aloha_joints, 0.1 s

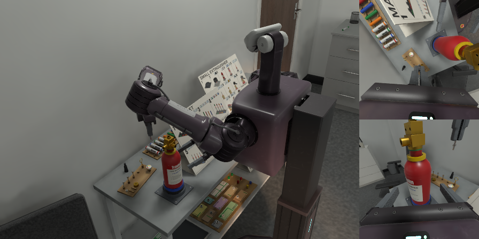R joints 66 42 -117 128 23 -28 -126, 369 95 174, 47 81 -35, 87 -49 1, 110. L joints 122 24 -121 90 -73 29 29, 531 134 270, 1 0 -100, -84 54 -1, 4. Torso joints 724. Base. Camera -350 924 1084, 56 -63 -54, -77 -63 -7
[2.136, 0.424, -2.112, 1.570, -1.276, 0.500, 0.514, 0.03, 1.145, 0.731, -2.041, 2.225, 0.393, -0.492, -2.202, 1.00, 0.724, 0.000, 0.000, 0.000]

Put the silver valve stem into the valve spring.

[2.293, 0.462, -2.132, 1.723, -1.283, 0.594, 0.604, 0.00, 1.147, 0.732, -2.040, 2.227, 0.391, -0.493, -2.200, 1.00, 0.724, 0.000, 0.000, 0.000]
